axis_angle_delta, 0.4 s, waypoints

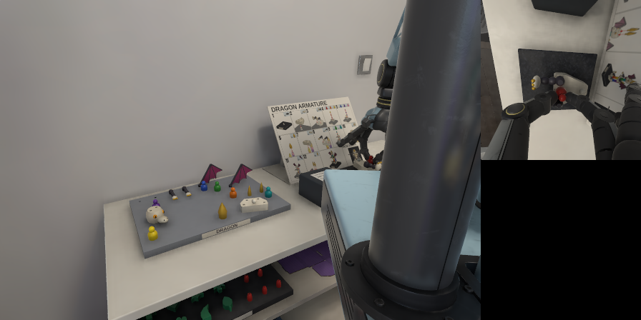R 700 -4 95, 11 8 -99, 77 62 13, 12, tips 0 -18 176, 30 119 162, 0 17 178, -30 115 164. Camera -233 291 409, 93 17 -34, 17 -98 -4

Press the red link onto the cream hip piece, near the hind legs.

position: 0.0 0.0 -1.6; rotation: -0.76 0.54 -0.37 0.1; gripper: 0.0; thumb: 0.0 0.6 -0.2; index: 0.0 0.1 0.0; middle: 0.0 -0.9 -0.3; ring: 0.0 0.0 0.0
